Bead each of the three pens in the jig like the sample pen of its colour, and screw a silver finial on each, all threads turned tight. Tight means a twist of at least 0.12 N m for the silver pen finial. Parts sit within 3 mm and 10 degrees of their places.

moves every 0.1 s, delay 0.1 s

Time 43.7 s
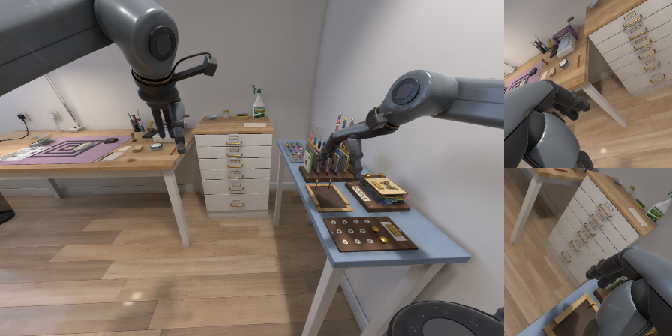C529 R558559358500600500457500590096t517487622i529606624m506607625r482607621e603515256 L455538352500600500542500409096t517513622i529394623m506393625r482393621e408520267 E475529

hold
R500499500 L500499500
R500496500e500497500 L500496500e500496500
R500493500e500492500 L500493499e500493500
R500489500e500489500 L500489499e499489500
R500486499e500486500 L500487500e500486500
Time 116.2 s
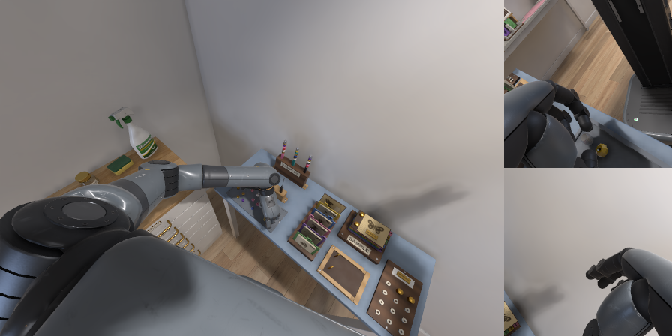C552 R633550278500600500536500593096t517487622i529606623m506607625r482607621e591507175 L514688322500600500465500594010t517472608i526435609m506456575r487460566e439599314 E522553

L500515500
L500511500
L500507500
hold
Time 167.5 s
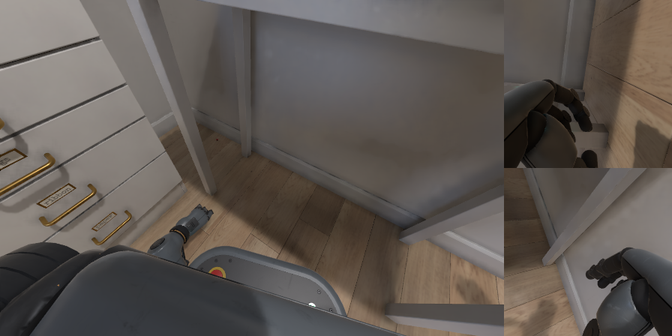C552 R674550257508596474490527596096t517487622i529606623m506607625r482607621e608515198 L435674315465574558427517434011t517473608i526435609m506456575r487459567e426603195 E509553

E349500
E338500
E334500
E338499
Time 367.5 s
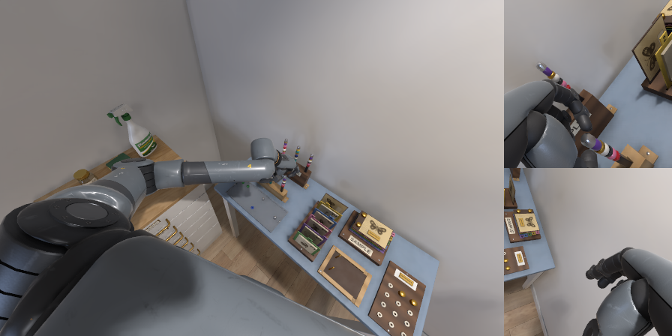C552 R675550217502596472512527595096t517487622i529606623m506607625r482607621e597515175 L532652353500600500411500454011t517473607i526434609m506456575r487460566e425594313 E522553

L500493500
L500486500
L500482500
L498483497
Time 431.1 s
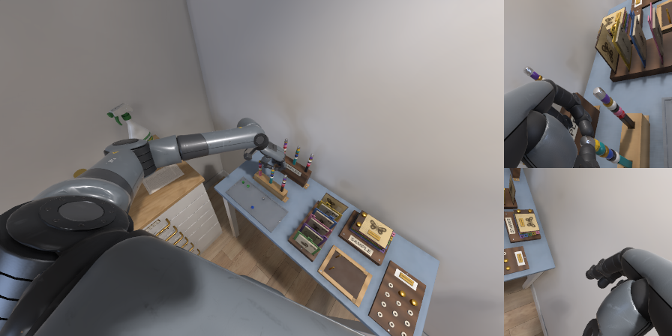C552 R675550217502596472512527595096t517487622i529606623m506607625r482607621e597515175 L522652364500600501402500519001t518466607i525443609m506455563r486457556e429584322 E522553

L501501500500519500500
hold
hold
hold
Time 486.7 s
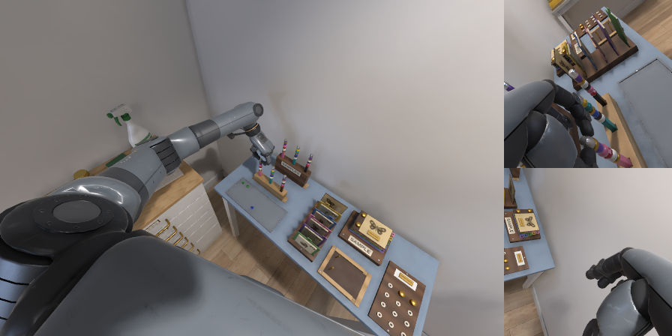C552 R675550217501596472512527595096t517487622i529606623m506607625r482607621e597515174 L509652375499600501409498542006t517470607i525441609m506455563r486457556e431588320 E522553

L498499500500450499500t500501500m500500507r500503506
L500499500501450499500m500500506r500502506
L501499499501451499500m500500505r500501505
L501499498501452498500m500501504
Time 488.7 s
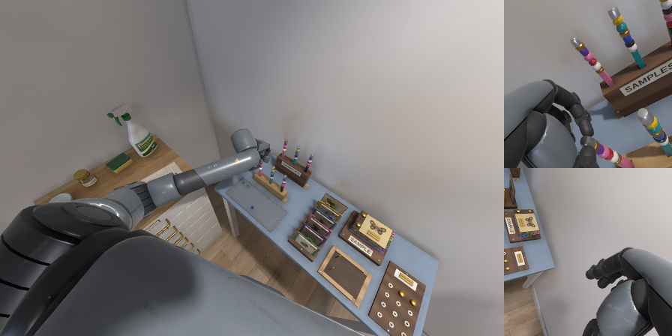C552 R675550217502596472512527595096t517487622i529606623m506607625r482607621e597515174 L508652375500600500448500414002t517468608i525443609m506456575r487460566e422604302 E522553

Lt502485492i499513491m500500497r500500497
L500500500500503500500t503483492i499515490m500500497r500500497
L499500498500510500500t503481491i499517489m500500497r500500497
L499500498500513500500i499518489m500500497r500500497
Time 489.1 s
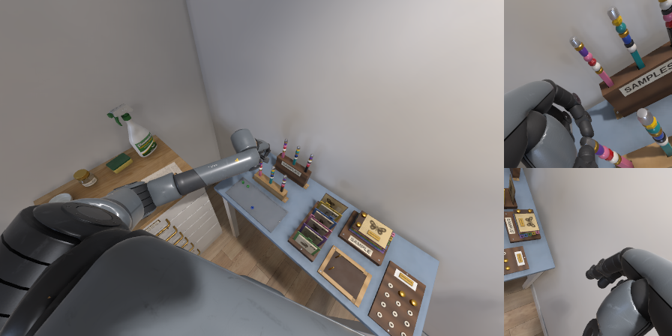C552 R675550217502596472512527595096t517487622i529606623m506607625r482607621e597515174 L508652375500600500445500416001t517467607i525443608m506456572r487460563e421603302 E522553

L499500499500508500500i499519488m500500497r500500497
Lt504480490i499519487m500500497r500500497
Lm500500497
Lm500500497r500499498
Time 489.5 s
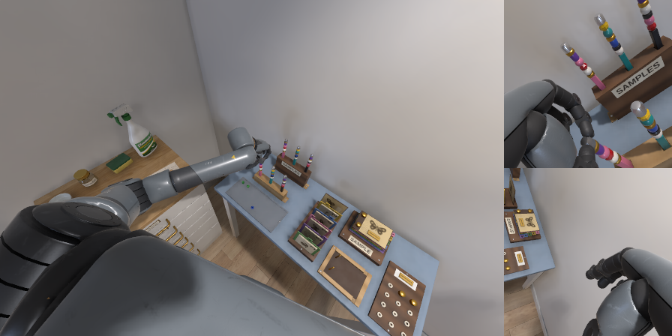C552 R675550217502596472512527595096t517487622i529606623m506607625r482607621e597515174 L508652375500600501437501422000t517467607i525443609m506456568r487460559e420602303 E522553

L500501500499506501500m500500497
L500501500499518501500
L500501500499528500500m500499498r500499499
L501501500499531500500
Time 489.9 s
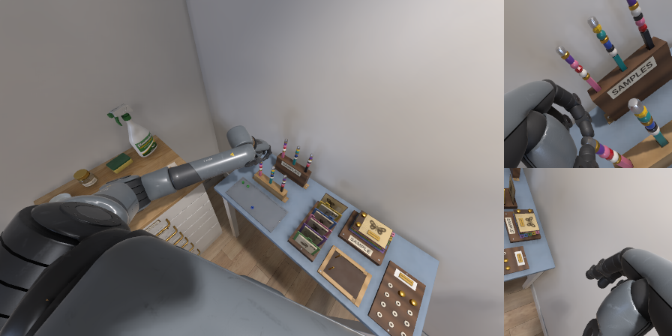C552 R675550217502596472512527595096t517487622i529606623m506607625r482607621e597515175 L508652375499600501424500434000t517466607i525443609m506456564r487459558e418597307 E522553

L501501500500525500500
L500501500500513500500
L500501499
hold
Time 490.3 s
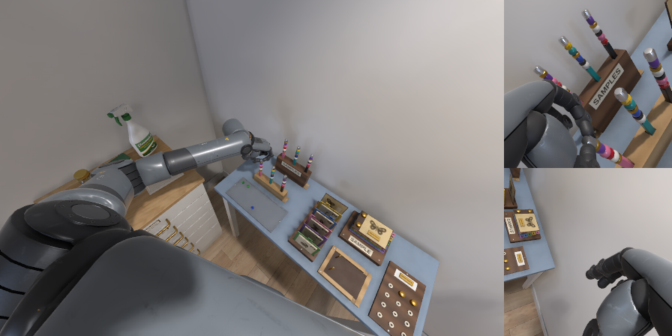C552 R675550217502596472512527595096t517487622i529606623m506607625r482607621e597515174 L509652375500600501409500459001t518466607i525443609m506455563r487458557e417592310 E522553

hold
Lt501489495i499512493
L500501499500499501500t500499500i500501500
L499501499500497501500t500501500i500499500
L498501498499494500500t500502500i500498500
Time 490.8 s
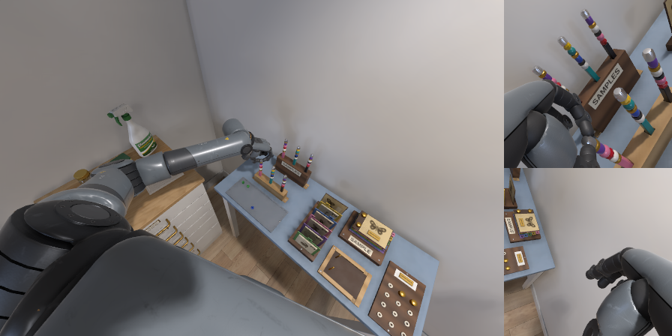C552 R675550217502596472512527595096t517487622i529606623m506607625r482607621e597515174 L509652375499600501410500457003t518468608i525442609m506455563r487458557e417593310 E522553

L498500498500482500500t500502500i500498500
L498500499500470500500t500502500i500498500
L500499500500464500500t500505500i501494500m500501504r500501503
L501499500501465500500t500503500m500501507r500501505
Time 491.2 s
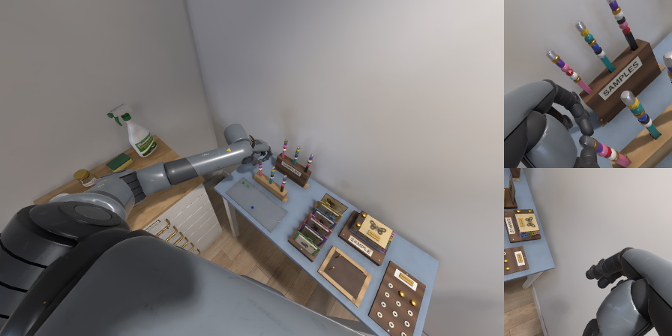C552 R675550217502596472512527595096t517487622i529606623m506607625r482607621e597515174 L508652374499600499432499427007t518471607i525439609m506456564r487458558e419600304 E522553

L501499500501478500500m500502507r500501505
L500499501501492500500m500500506r500501506
Lm500500505
Lm500499503r500500503
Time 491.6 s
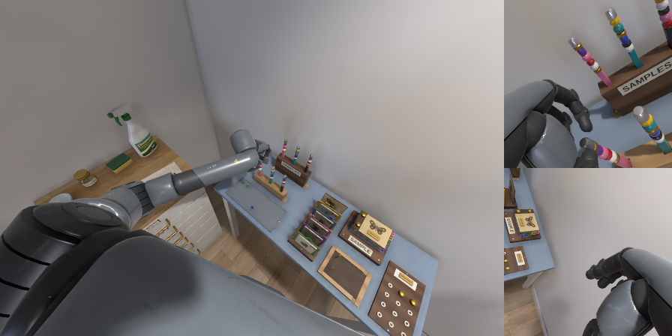C552 R675550217501596472512527595096t517487622i529606623m506607625r482607621e597515174 L508652374499600500448500415010t518472608i526435609m506457573r487460565e421604302 E522553

L500500500500500500500
Lr500500501
L500500500t499495500i499506499m500500501
L499500500
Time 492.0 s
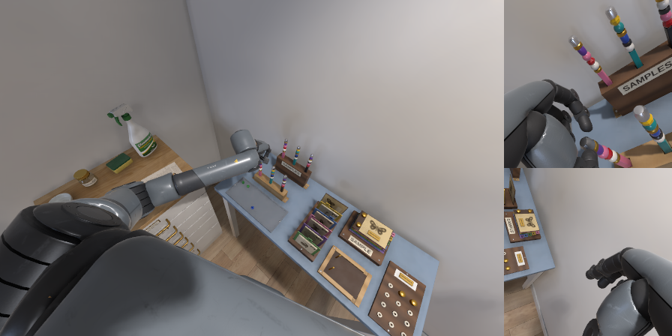C552 R675550217502596472512527595096t517487622i529606623m506607625r482607621e597515175 L508652374499600500448500415009t518471608i525436609m506456575r487460566e421604302 E522553

Lt500496500i500505500
Li499505500
hold
Lt501500499i500503499m500500499
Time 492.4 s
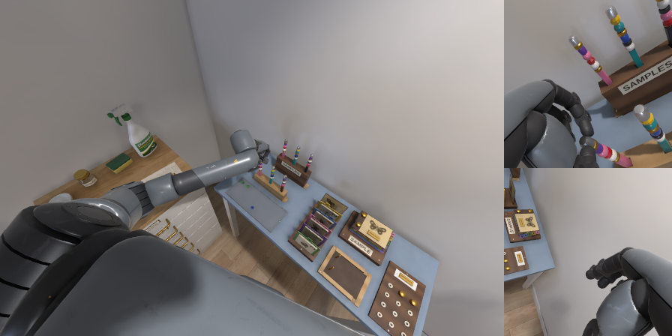C552 R675550217502596472512527595096t517487622i529606623m506607625r482607621e597515174 L508652374499600500448500415003t517468608i525443609m506456575r487460567e421604301 E522553

Lt501493496i499508495m500500497r500500498
Lt502486493i499513491r500500497
L500500501500504500500t502483491i499515489m500500497r500500497
L501500501500511500500t503481491i499518488m500500497r500500497
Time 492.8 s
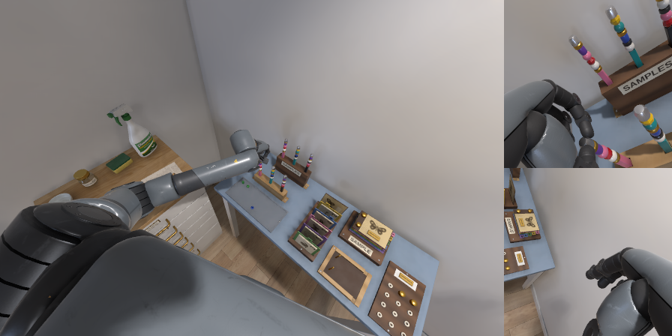C552 R675550217502596472512527595096t517487622i529606623m506607625r482607621e597515174 L508652374499600500446500416001t517467606i525443609m506456572r487460564e421603302 E522553

L501500501500512500500m500500497r500500497
L500500501500507500500t504481490i499519487m500500497r500500497
Lm500500497r500500497
Lm500500497
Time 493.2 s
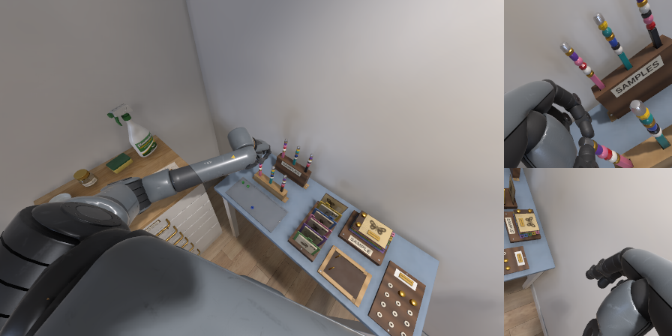C552 R675550217502596472512527595096t517487622i529606623m506607625r482607621e597515175 L508652375499600501437500423000t517466607i525443609m506456568r487460560e420601303 E522553

Lm500500497r500499497
L500501500499508500500
L501501500499521500500i498520486m500499498
L501501501500530500500m500499498r500499499
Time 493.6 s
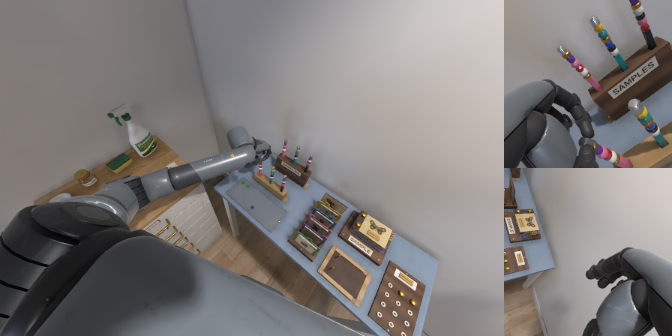C552 R675550217502596472512527596096t517487622i529606623m506607625r482607621e597515175 L508652375500600500426500432000t518467607i525443609m506456565r487459557e418598306 E522553

L501501501500533500500
L500501501499526500500
L500500500499514500500
hold
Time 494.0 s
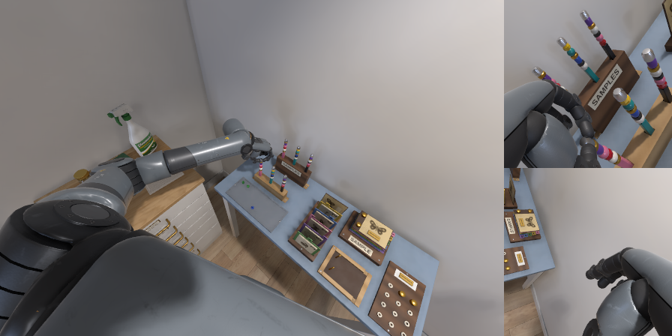C552 R675550217502596472512527595096t517487622i529606623m506607625r482607621e597515174 L509652375500600501407500462001t519467607i525444609m506455563r487458557e417591311 E522553

hold
hold
hold
Lt500485493i499515490
Lt500495498i500506497
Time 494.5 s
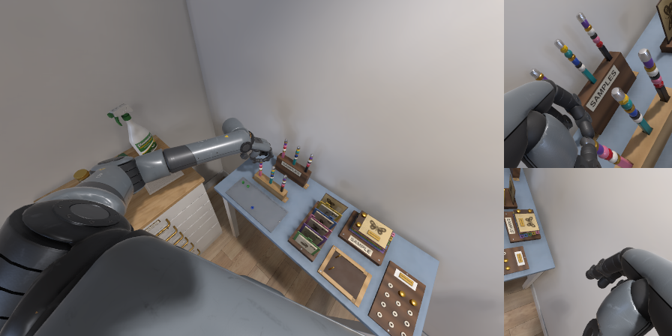C552 R675550217502596472512527595096t517487622i529606623m506607625r482607621e597515174 L509652375500600500407500462001t519467607i525444609m506455563r487458557e417591312 E522553

Lt500501500i500499500
Lt500502500
Lt500502500i500498500
Lt500503500i500497500
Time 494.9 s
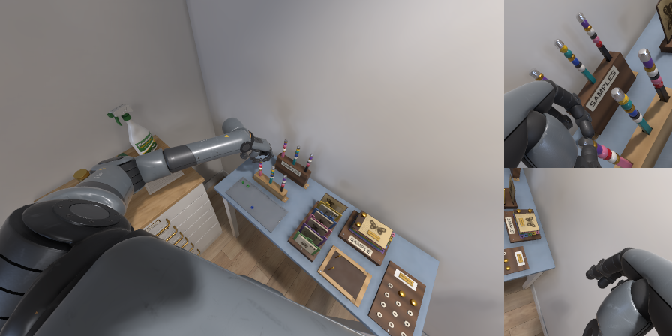C552 R675550217502596472512527595096t517487622i529606623m506607625r482607621e597515174 L509652375500600500407500463004t519469607i525442610m506455563r487458557e417591312 E522553

Lt500506501i501493500m500500502r500501502
Lt499504500i501493499m500501505r500501505
Lt499501500m500502507r500502506
Li500498500m500501507r500501506
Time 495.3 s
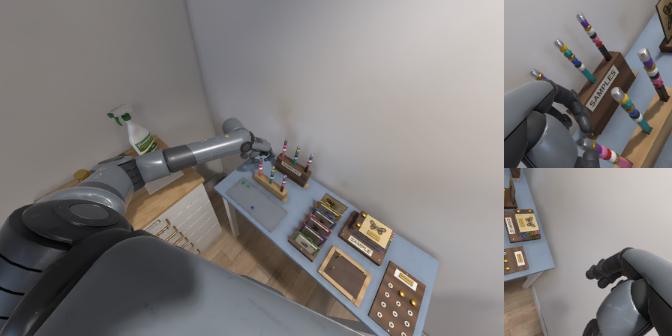C552 R675550217502596472512527595096t517487622i529606623m506607625r482607621e597515174 L509652375500600500407500463011t518473607i526435609m506456568r487459561e417591312 E522553

Lt499500500m500500506r500500505
L499500500
L498500500r500500502
hold
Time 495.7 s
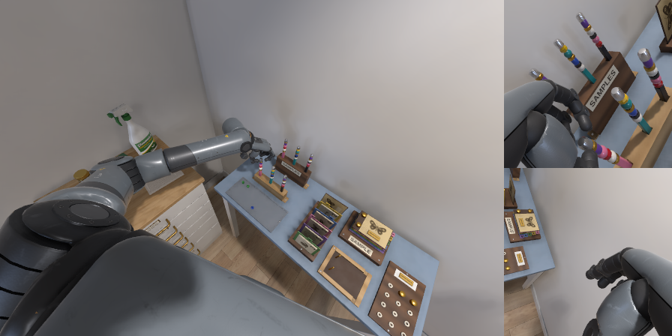C552 R675550217502596472512527595096t517487622i529606623m506607625r482607621e597515174 L508652375500600500407500463011t518473607i526434609m506457574r487460566e417591312 E522553

Lm500500501
L499500500
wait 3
L500499500
hold
L499499500
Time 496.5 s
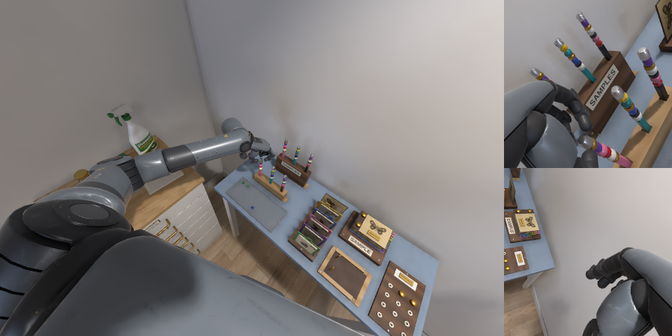C552 R675550217502596472512527595096t517487622i529606623m506607625r482607621e597515174 L508652375500600500407500463011t517473607i526434609m506457575r487460566e417591312 E522553

hold
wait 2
L501500501
L502500503
hold
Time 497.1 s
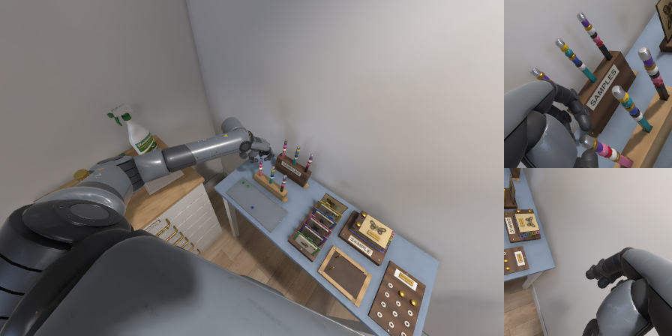C552 R675550217502596472512527595096t517487622i529606623m506607625r482607621e597515174 L508652375500600500407500463011t517473607i526434609m506457575r487460566e417590312 E522553

hold
hold
L501500500t500497500i500503500
Lt500495500i500505500
Li500505500
